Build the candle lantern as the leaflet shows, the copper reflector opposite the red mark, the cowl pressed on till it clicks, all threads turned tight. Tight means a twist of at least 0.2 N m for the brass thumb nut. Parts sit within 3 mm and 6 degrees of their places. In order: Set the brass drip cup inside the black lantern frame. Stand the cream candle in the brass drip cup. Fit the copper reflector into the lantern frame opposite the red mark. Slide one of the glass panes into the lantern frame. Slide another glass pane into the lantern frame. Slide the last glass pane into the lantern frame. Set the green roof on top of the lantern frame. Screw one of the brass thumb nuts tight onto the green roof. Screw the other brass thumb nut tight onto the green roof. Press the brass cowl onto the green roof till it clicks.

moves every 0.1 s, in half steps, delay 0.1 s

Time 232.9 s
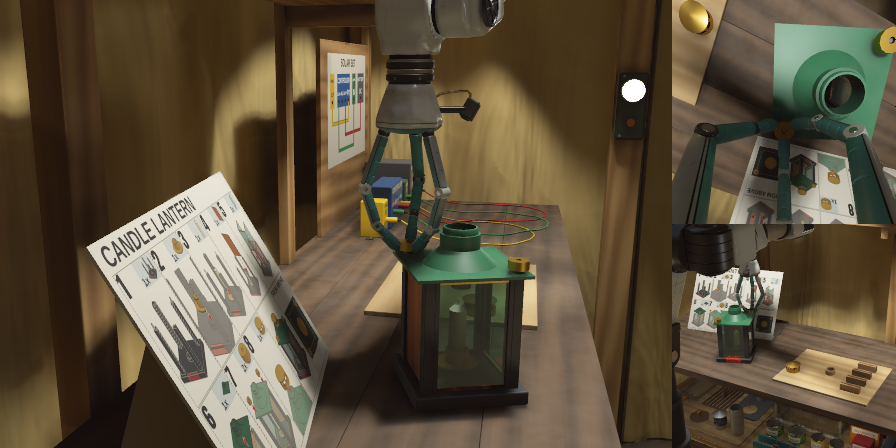C513 R526557472500600500458500409018t500484698i514507699m488507699e591457531

R503498495500568500500
R503498495500566500500
R503498495500566500500
R503498495500566500500
R503498495500564500500
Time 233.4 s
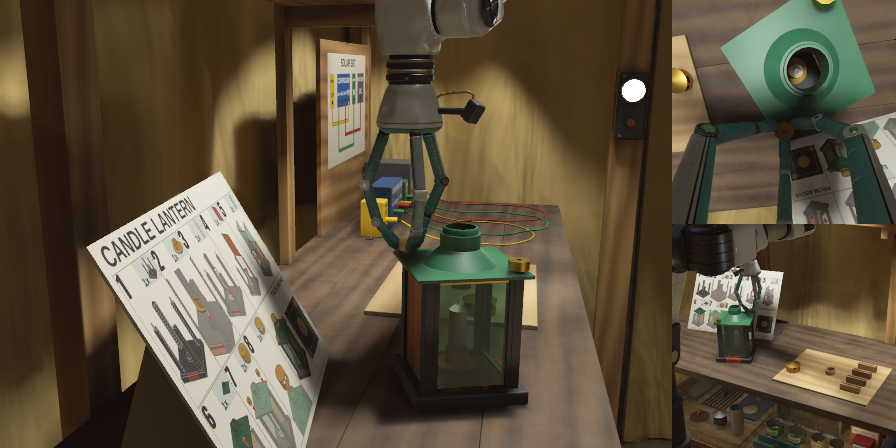C513 R526557473500600500418500443018t500484698i514507699m488508699e591457532

R503498495500564500500i465484483m531481484
R501498494499564502500
R501498494501566503500i463486482m530478484
R500498496500566500500i463488484m529476484
R500498496500566500500t501525491i462491484m528474484
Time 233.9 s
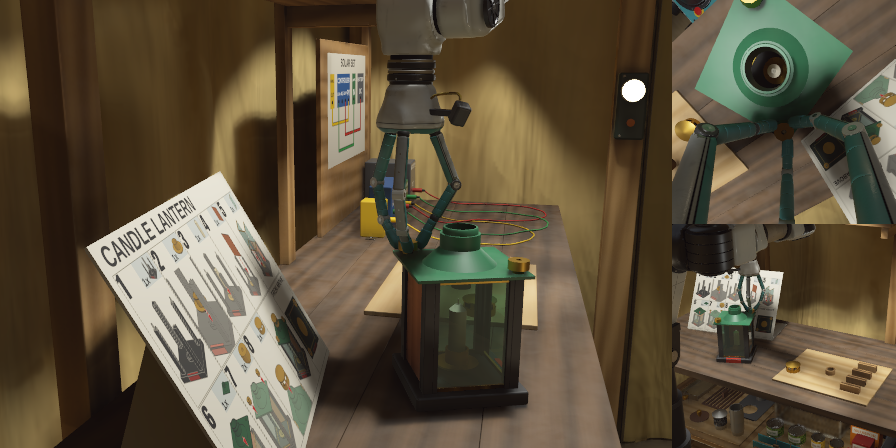C513 R526558473500600500401500489018t500485698i515503698m491512698e591458532

R499498497500564500500t501524491i462494484m526472484
R501498498500564500500t501525491i462497485m525470484
R501498498500564500500t501525490i461498484m524468483
R501498498500564500500t501524490i460499484m523467483
R500498500499552502500t501524491i460500484m523465483
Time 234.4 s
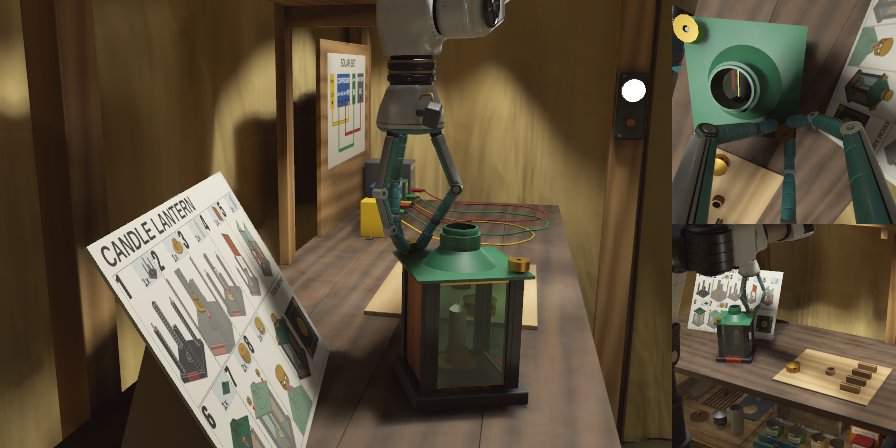C513 R526558472500600500407500536018t500485698i515501698m492514698e591459532

R500498500499538502500t501524491i459501484m522464483
R500498500500528500500t501524491i458502484m521463483
R501498498500490500500t501524491i458504484m521462483
Rt501524491i457505483m520461482
Rt501524491m520460482
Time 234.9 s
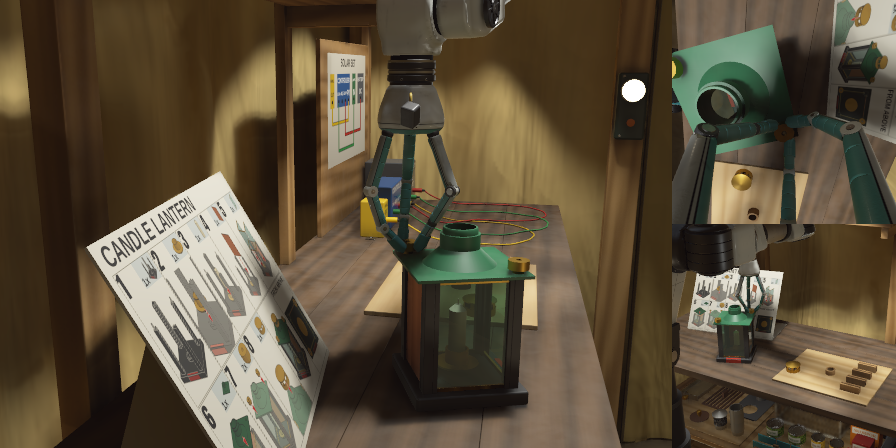C513 R526558472500600500419500558017t500485698i514501698m491513698e591459532

R503498499t501524491m521460482
Rt501524491i459503484m521460482
Rt501512496i479498493m514481492
Rt500499500i500499500m501500500
Ri501501500m499500500
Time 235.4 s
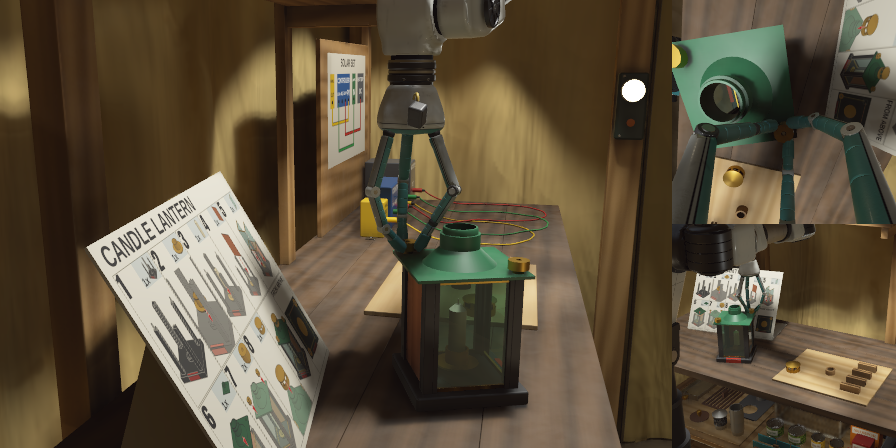C513 R526558472500600500414500552018t500485698i514502698m490513699e591459533

Rt500499500i500502500m498500500
Rt500499500i500503500m497500500
Rt500498500i500503500m497500500
Rt500497500i501503500m497501500
Rt500498500i501503499
Rt500501500i500502499
